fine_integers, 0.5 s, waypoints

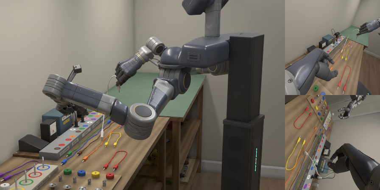R 465 47 267, 65 4 -76, -5 100 1, 0, tips 19 38 124, 16 58 125, 7 45 62, -10 43 56, -22 42 50. L 356 419 241, -24 -67 -71, -94 34 0, 13, tips 15 -27 125, 15 -67 125, 6 -43 74, -10 -40 66, -21 -39 59. Base. Camera -703 1579 681, 55 -80 -24, -83 -56 0
46459,4677,26744,-505,24389,337,0,1876,3818,12383,1580,5842,12504,660,4488,6215,-1001,4348,5561,-2211,4234,5047,35638,41876,24107,13978,-19944,5833,1347,1524,-2667,12466,1540,-6700,12504,617,-4327,7445,-972,-4043,6588,-2140,-3899,5939,0,0,0

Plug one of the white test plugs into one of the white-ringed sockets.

57462,9674,18332,-1289,23540,701,0,1890,6421,11181,2108,3141,11206,655,4498,6301,-1012,4365,5551,-2175,4237,5036,35669,41963,24047,13975,-19936,5842,1317,1582,-2683,12431,1527,-6703,12500,574,-4288,7388,-983,-4056,6512,-2164,-3913,5953,6,-16,3
